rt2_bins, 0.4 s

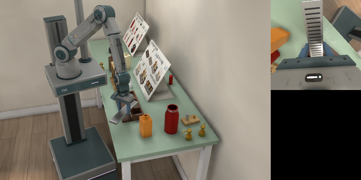R 451 211 93, 0 0 -100, -83 -56 0, 50. Base. Camera 1642 -283 1077, -76 36 -55, 44 90 -1

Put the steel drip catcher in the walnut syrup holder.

0 88 144 134 129 128 183 164 128 128 128
